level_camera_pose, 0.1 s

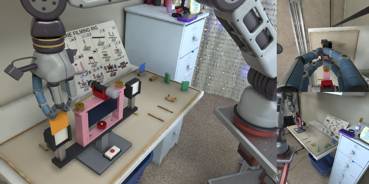R -167 327 435, -1 100 0, -80 -1 60, 0, tips 19 -6 146, 18 6 146, -18 7 146, -18 -6 146. Base. Camera 1429, 4 52 85, 100 -7 0
R458582359499600500420499560000t500500500i500500500m500500500r500500500 B500500500

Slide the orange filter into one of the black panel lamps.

Rt500524485i500464474m500466476r500532478
